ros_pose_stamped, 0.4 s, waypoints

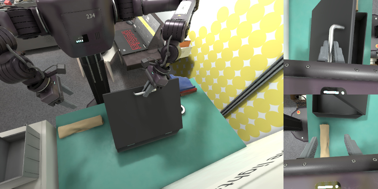R 389 -152 367, 1 37 -93, 100 -1 0, 62. L 464 146 338, 7 -49 -87, -98 14 -16, 10. Base. Camera 776 -58 848, -50 30 -82, 44 90 6
right_pose: {position: {x: 0.3889, y: -0.1521, z: 0.3669}, orientation: {x: -0.697, y: -0.691, z: -0.136, w: 0.133}}
right_gripper: {position: 0.0623}
left_pose: {position: {x: 0.4641, y: 0.1462, z: 0.3384}, orientation: {x: 0.618, y: -0.744, z: 0.217, w: 0.133}}
left_gripper: {position: 0.0098}
base: {forward: 0.0000, left: 0.0000, turn_left: 0.000}

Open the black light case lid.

right_pose: {position: {x: 0.3899, y: -0.1524, z: 0.3664}, orientation: {x: -0.697, y: -0.691, z: -0.136, w: 0.133}}
left_pose: {position: {x: 0.4963, y: 0.1446, z: 0.3511}, orientation: {x: 0.630, y: -0.735, z: 0.212, w: 0.133}}
left_gripper: {position: 0.0000}
